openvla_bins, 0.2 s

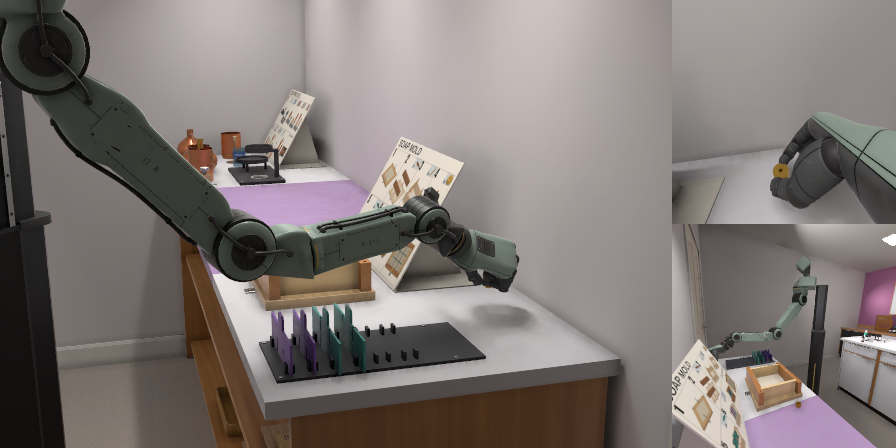R 300 107 1658, 10 57 82, 99 0 -12, 10, tips 19 35 148, 21 76 150, 8 52 81, -14 49 72. Base. Camera 559, -1 -97 -24

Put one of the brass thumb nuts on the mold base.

94 108 133 128 89 116 0 129 130 128 128 126 128 128 128 126 128 129 127 128 128 128
